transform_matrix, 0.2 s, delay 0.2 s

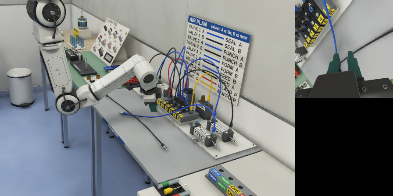R 685 -252 976, 47 9 -88, -74 -51 -45, 20. Base. Camera -377 -983 1615, 73 53 -42, 61 -79 5
matrix: 0.483 -0.736 0.475 0.685 -0.857 -0.507 0.087 -0.252 0.177 -0.449 -0.876 0.976; gripper: 0.020
base: 0.000 0.000 0.000

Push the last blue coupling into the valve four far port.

matrix: 0.359 -0.866 0.348 0.690 -0.909 -0.240 0.341 -0.152 -0.211 -0.439 -0.873 0.948
